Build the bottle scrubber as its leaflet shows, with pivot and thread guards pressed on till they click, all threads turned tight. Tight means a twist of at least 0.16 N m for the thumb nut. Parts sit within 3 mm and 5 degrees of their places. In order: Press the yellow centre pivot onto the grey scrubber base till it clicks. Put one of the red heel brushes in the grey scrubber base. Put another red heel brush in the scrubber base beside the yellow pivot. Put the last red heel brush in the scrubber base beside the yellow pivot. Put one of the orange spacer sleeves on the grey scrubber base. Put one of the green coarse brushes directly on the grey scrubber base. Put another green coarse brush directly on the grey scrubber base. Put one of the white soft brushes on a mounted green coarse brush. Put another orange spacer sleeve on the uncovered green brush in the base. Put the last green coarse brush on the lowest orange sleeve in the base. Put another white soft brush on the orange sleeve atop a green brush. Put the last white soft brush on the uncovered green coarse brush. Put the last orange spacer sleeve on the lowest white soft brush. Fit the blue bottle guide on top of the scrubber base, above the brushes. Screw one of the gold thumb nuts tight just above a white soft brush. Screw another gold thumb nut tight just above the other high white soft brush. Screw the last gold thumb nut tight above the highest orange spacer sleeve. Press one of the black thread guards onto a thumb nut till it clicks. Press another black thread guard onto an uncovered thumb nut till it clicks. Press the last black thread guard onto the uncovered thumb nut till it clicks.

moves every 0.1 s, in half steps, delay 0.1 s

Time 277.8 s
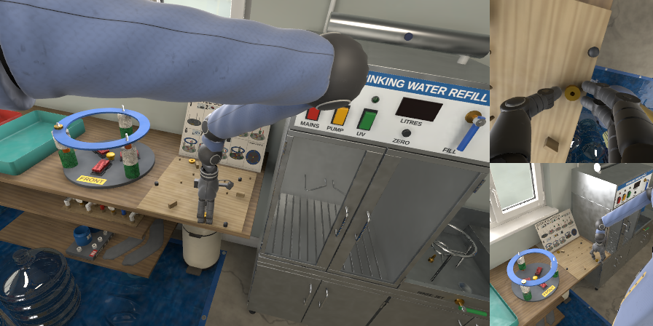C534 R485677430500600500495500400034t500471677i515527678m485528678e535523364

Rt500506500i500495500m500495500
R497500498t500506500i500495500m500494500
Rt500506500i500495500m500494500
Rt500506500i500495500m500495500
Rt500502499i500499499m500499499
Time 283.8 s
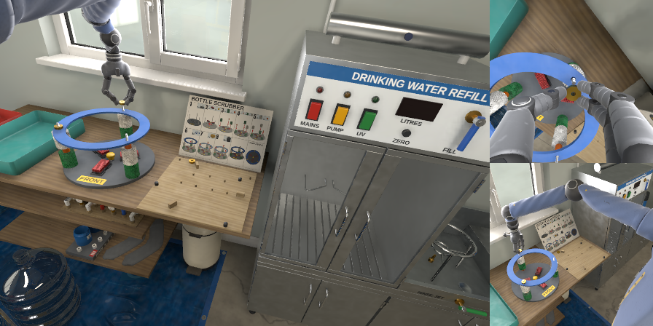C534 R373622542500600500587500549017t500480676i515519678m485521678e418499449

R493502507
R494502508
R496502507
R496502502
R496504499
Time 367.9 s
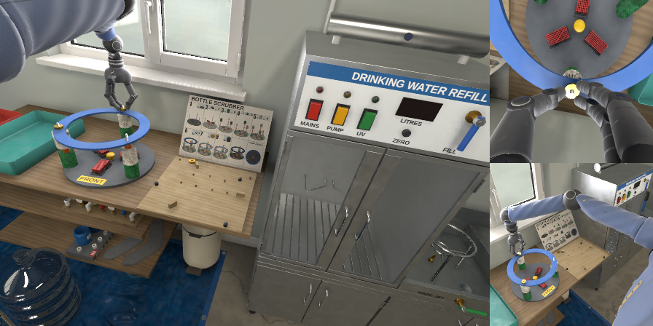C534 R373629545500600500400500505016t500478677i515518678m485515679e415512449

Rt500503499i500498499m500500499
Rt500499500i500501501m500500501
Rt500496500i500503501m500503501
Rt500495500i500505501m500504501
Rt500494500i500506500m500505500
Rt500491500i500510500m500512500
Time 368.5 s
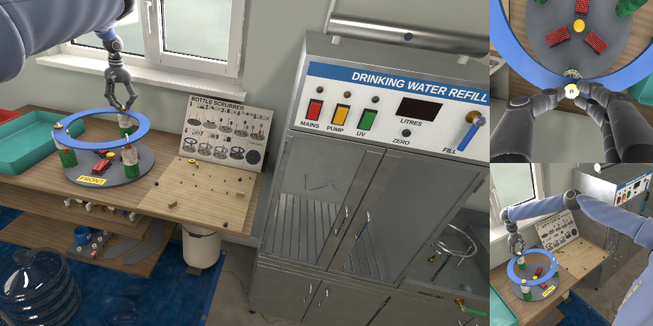C534 R373629545500600500400500505020t500476676i515520679m485518678e415512449

Rt500494500m500510500
Rt500497500
hold
hold
hold
R498500496
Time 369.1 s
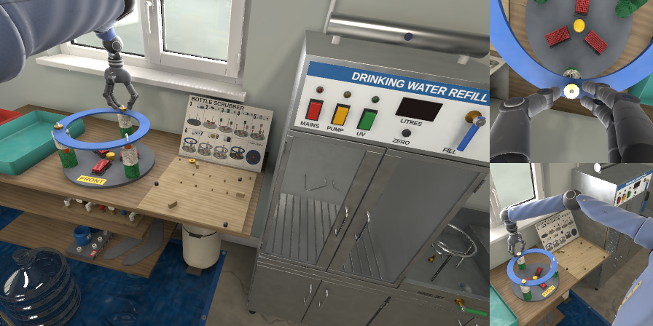C534 R373629545500600500400500505036t500470677i515529679m485529678e415512449

hold
R499504497
R499506497
R498508496
R497508498
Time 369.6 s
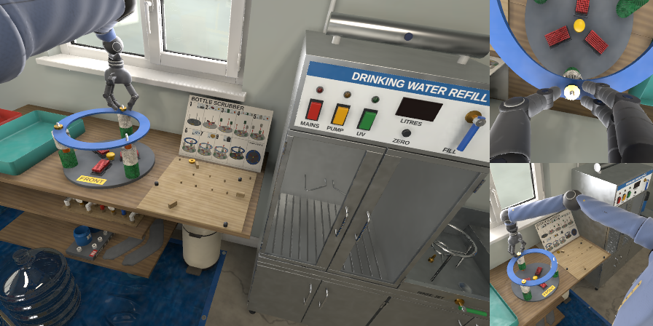C534 R373630545500600500400500505036t500470677i515529679m485529678e415512449

R498508499
R497500498
R498500496
R499500497
hold
hold
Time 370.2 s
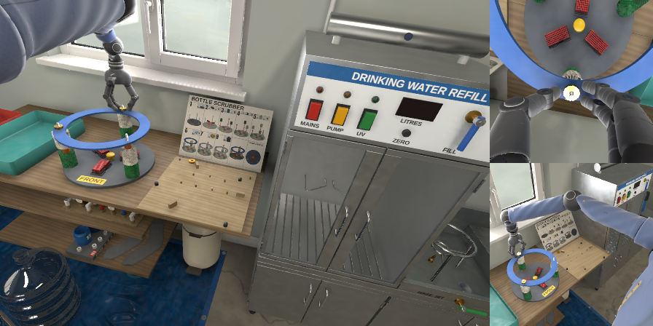C534 R373631545500600500400500505036t500470677i515529679m485528678e415513449

hold
Rt500501500i500498500m500499500
Rt500505500i500494500m500494500
hold
R498498496t500505500i500494500m500494500
Rt500505500i500494500m500494500
Rt500505500i500494500m500494500
R498500499t500501500i500494500m500494500
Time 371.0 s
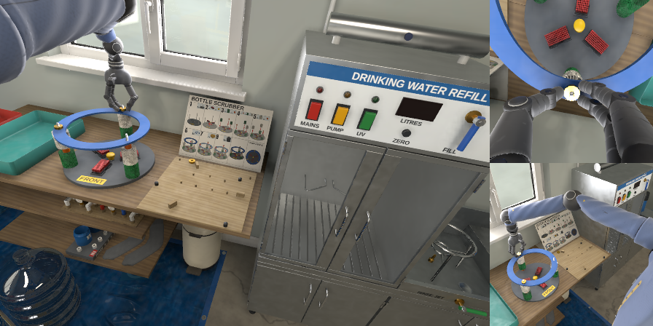C534 R373631545500600500400501505022t500476677i515520679m485521678e416513449

Rt500499500i500494500m500499500
Rt500504498i500496498m500497498
Rt500510497i500494497m500494498
Rt500511497i500494497m500494498
Rt500510497
Ri500493497m500494498
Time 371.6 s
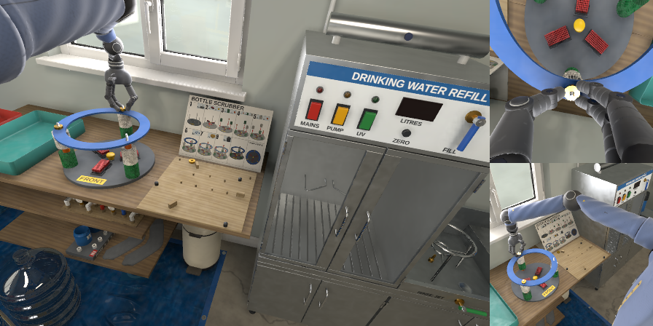C534 R373631545500600500400500505017t500478676i515518678m485518678e415513449

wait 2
R497500498500504500500
R497500498500518500500t500510496i500492497
R498500496500532500500m500493497
R498500496500538500500t500512496i500491497m500492497
R497500498501540498500t500513496m500491497
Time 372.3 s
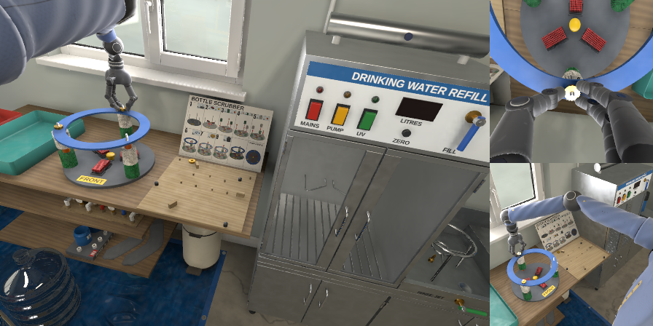C534 R373631545500600499402500522017t500478676i515517678m485518678e416515449

R497500498501540498500
R498500499500486500500t500513495
hold
hold
hold
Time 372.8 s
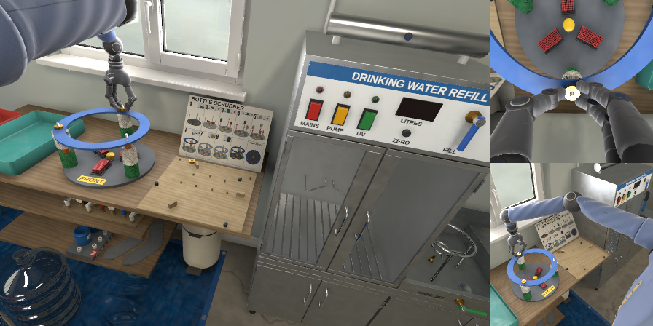C534 R373631545501600500403501526017t500478676i515517678m485518678e416515449

hold
Rt500507497i500495498m500495498
Rt500501500i500499500m500499500
Rt500499500i500501500m500501500
Rt500498500i500503500m500503500
Rt500497500i500504500m500504500
Rt500493500i500509500m500509500
R498500496t500493500i500511500m500509500
Rt500496500i500507500m500506500
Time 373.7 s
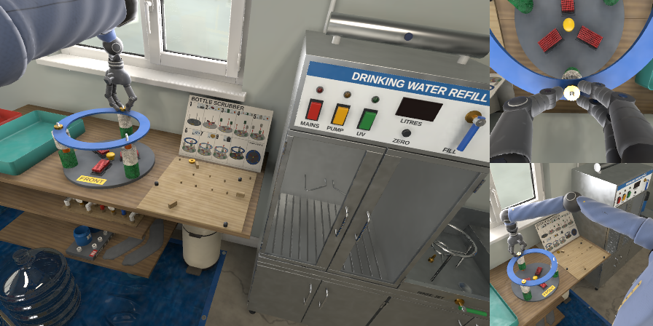C534 R373631545501600500404501526030t500472677i515524678m485524678e416515449

hold
Rt500501500
R498490499
R499470497
R499442497500498500500i500499500
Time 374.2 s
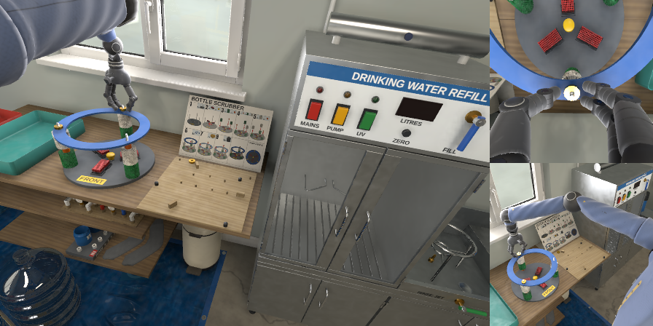C534 R373629545501600500404501526036t500470677i515529678m485528678e417513449

R501418496500490500500
R517422490500482500500e517442492
R552458480499474502500e551454489
R581496470499468502500
R593518466499468502500
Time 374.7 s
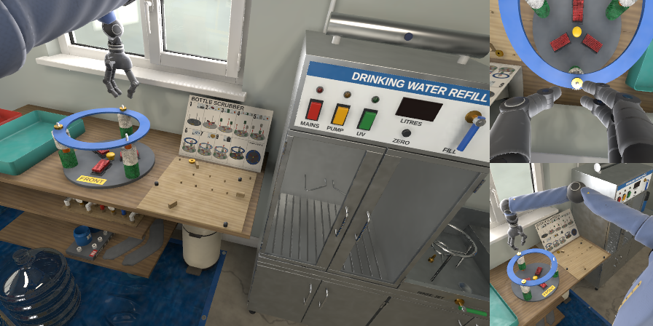C534 R381613542500600500401500511036t500470677i515528678m485528678e430500446

R594528465500468500500
R593530466500470500500
R590530467500472500500e573496477
R593530466498472499500e567496476
R593530466500472500500e567500476
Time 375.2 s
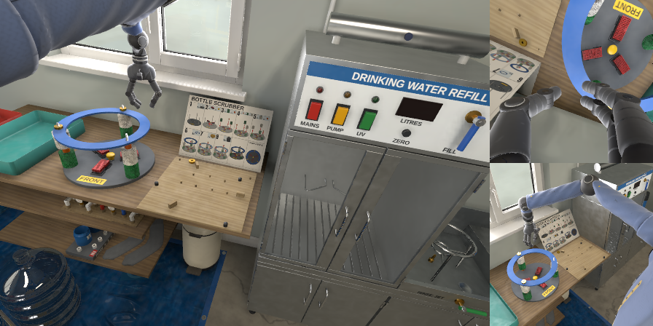C534 R407621533500600500402500481036t500470677i515528678m485528678e454499439

R593534466499472502500e574514473
R591532465499472502500e575526471
R593532466500472500500e569522469
R590534467500470500500e567526468
R586540469500470500500e565534469
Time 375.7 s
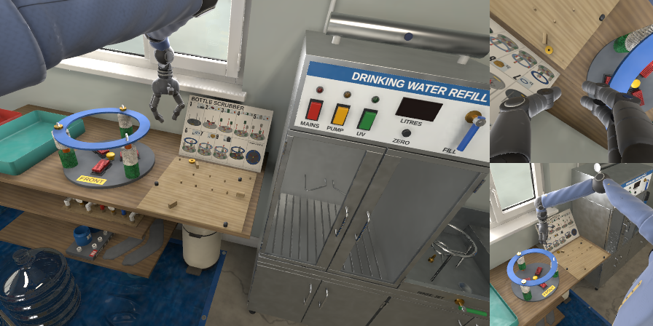C534 R434630524500600500411500455036t500470677i515528678m485528678e475504430

R579552469500468500500e552536473
R571568471500466500500e545552477
R559578477500466500500e533558484
R543588483500466500500e513552495
R525596488501468498500
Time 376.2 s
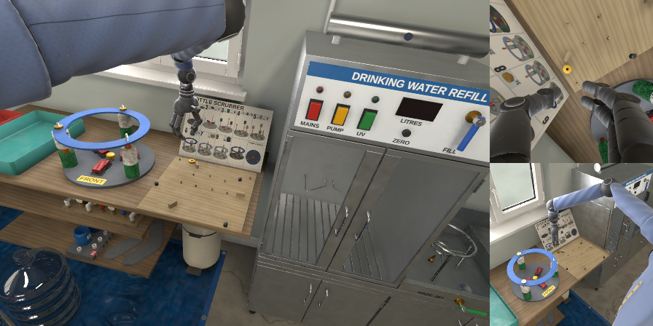C534 R454648517499600499430499429036t500470677i515528678m485528678e485517425

R512594493503472499500e496566507
R505580496502476501500e494564506
R501558496502484501500
R497534498503492499500
hold
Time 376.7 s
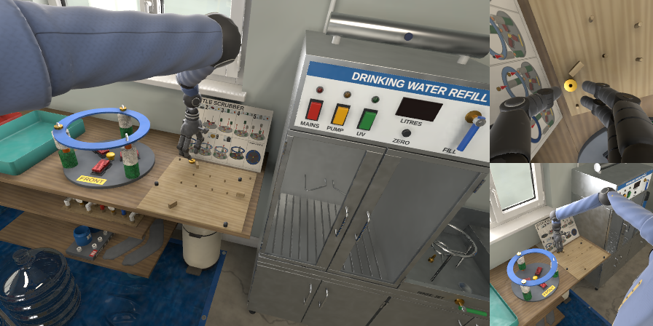C534 R457670516499600499447499415036t500470677i515528678m485528678e483529426

hold
R498498499500500500500
hold
hold
R499500497
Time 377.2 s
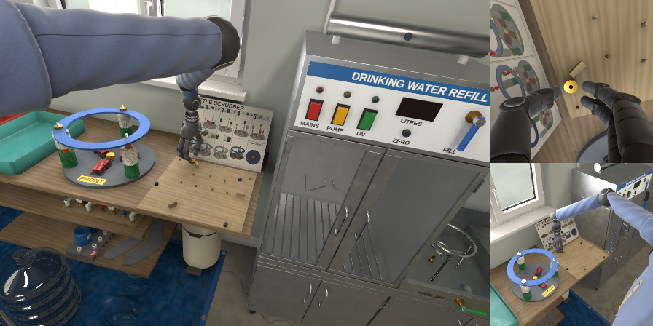C534 R457670517499600500448499415036t500470677i515528678m485528678e483529426

R499506497
R498510499
R498510499
R501510498
R501510498501500498500
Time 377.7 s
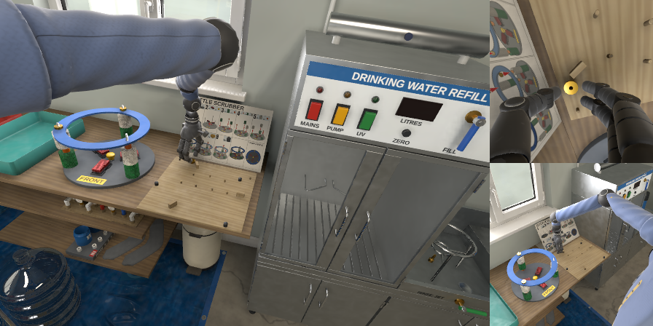C534 R457672517499600500448499415036t500470677i515528678m485528678e483531427

R500510500
R498512499
R498512499
R498510499
R497508498
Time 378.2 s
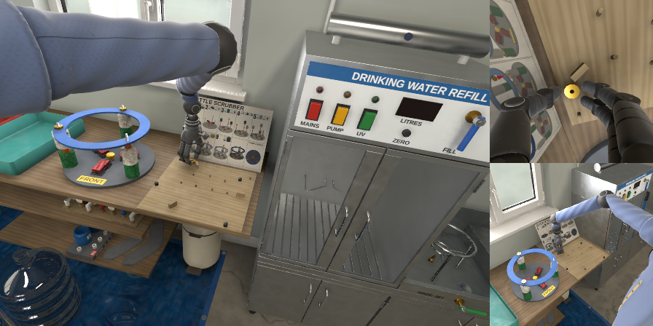C534 R457676517500600500448500415036t500470677i515528678m485528678e482533427

R497510498
R498508499
R498500499
hold
R499500497
hold
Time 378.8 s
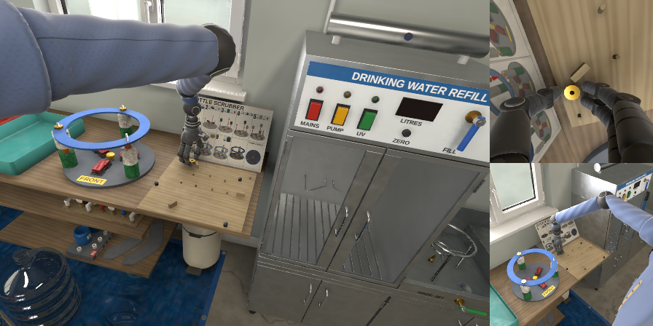C534 R457677517500600500448500415036t500470677i515528678m485528678e481534427

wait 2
Rt500503500i500497500m500498500
Rt500505500i500495500m500495500
R498498499t500505500i500495500
Rt500505500i500495500m500495500
Rt500505500i500495500m500495500
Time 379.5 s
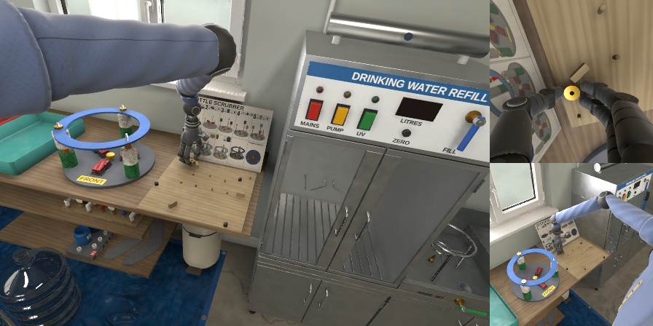C534 R457677517500600500448500415027t500475677i515524678m485524678e482533427

Rt500501500i500495500m500495500
Ri500495500m500495500
Ri500500499m500495500
Rt500501500i500499500m500499500
Rt500505498i500497499m500499499
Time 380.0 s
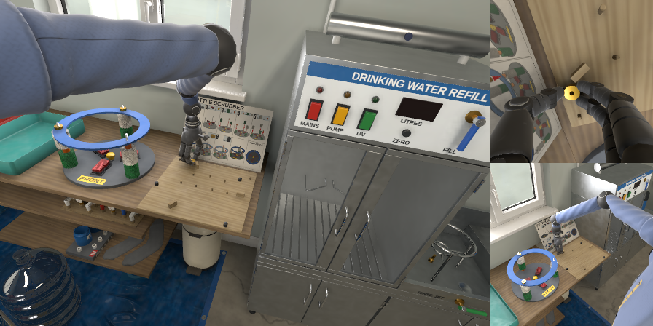C534 R457677517500600500448500415021t500476677i515520678m485518678e482533427

Rt500509497i500494498m500497498
Rt500507498i500496499
Rt500506498i500495498
Rm500495499
Rt500506498
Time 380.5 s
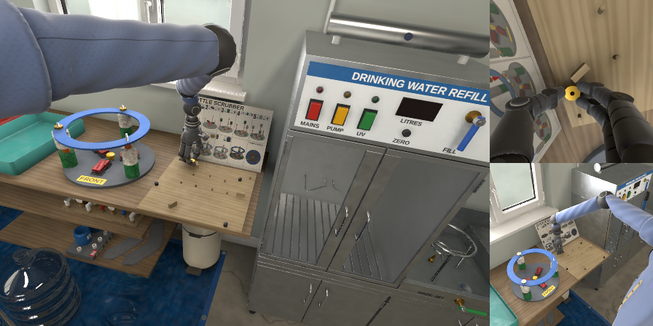C534 R457677517500600500448500415018t500478676i515519678m485519678e482533427

hold
Rm500495498
hold
hold
R496480495500496500500t500507498i500495499
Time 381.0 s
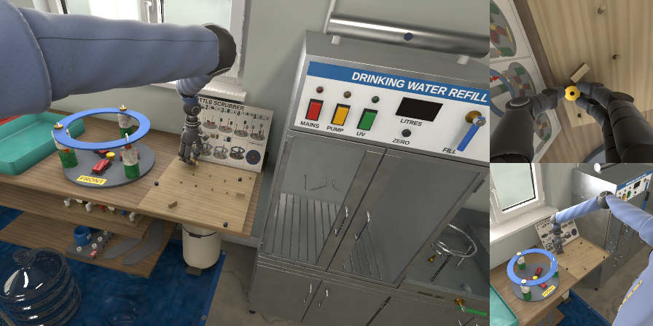C534 R457677517500600500448500415018t500478676i515518678m485518678e482533427

R491462492500490500500
R485452487500478500500
R477454480500468500500i500494498
R475456480500464500500m500494498
R473462479500464500500t500508497i500493497
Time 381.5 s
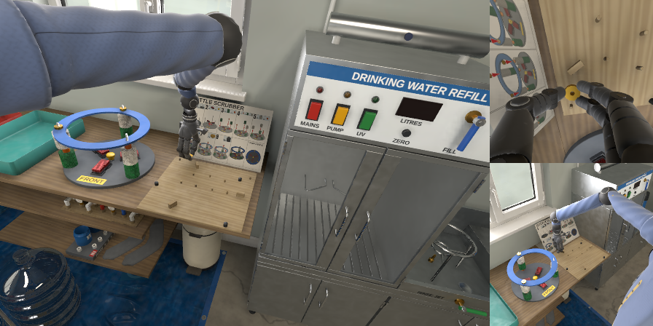C534 R453666514500600501465501406018t500478676i515518678m485518678e485524425

R473464479500464500500
R473464479497464501500i500494498
R474466478497464501500
R474468478500464500500
R474468478500464500500e511492491
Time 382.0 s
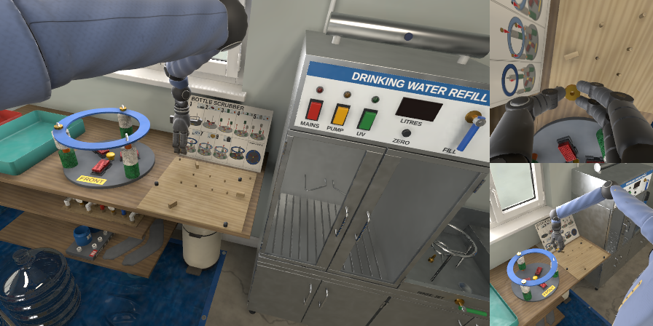C534 R446657508500600500500500400017t500478676i515518678m485518678e487514423

R473468479499464502500e507492493
R473470479497464501500e501478498
R472466481498464499500e496470502
R471470478500464500500e496470499
R474472478500464500500e499478497
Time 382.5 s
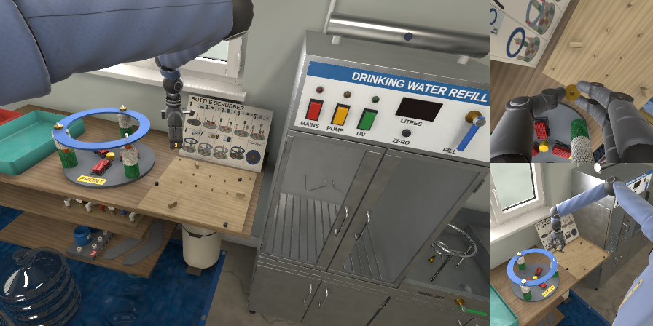C534 R439648503500600500535500406017t500478676i515518678m485518678e489508422

R474468478500466500500e509496494
R472466481500464500500e509496494
R474474478497464501500
R473468479499464502500
R471468478500464500500
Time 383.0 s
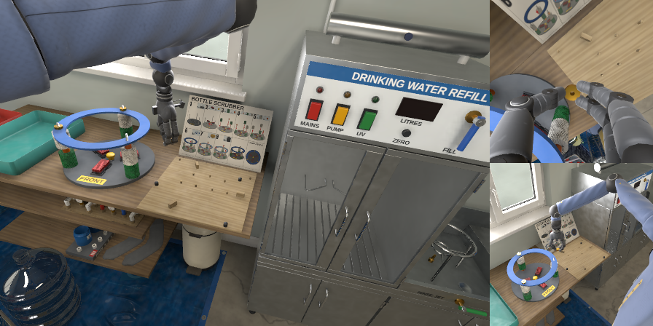C534 R432639498500600500565500424017t500478676i515518678m485518678e490504420

R474470478498464499500
R473468479498464499500
R473470479500464500500
R474468478499464502500
R474468478499464502500
